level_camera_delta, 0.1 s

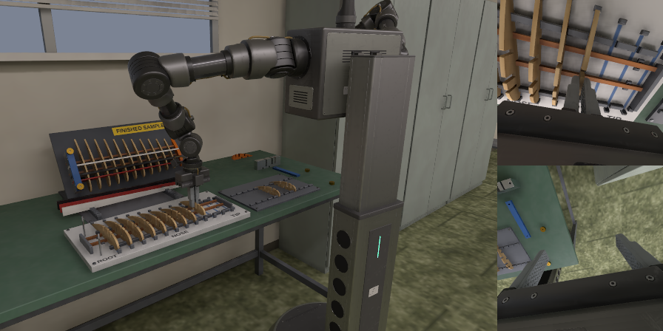R 415 244 1856, 0 100 0, 78 0 63, 110. L -190 503 1187, 0 100 -1, 77 0 64, 5. Base. Camera 1383, 0 29 96, 100 0 0

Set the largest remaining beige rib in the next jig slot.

R500500500 L500502501500500500495 B500500500
